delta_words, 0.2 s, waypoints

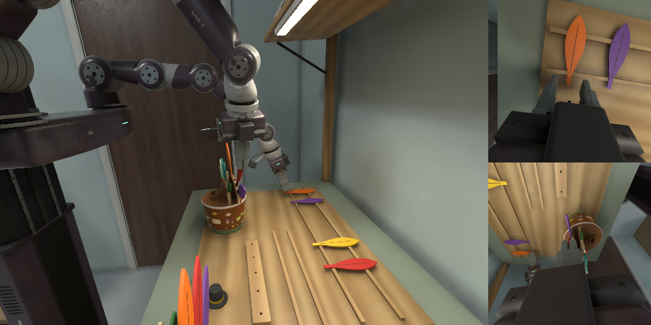R -17 165 537, -7 96 26, -97 -1 -25, 2. L 135 358 830, 32 95 0, 4 -1 -100, 40. Base. Camera 413, -2 30 96, 100 6 0

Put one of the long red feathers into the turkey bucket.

R left 2 down 1 away 3 tipright 1 open 4 L down 1 tipaway 0 B500500500
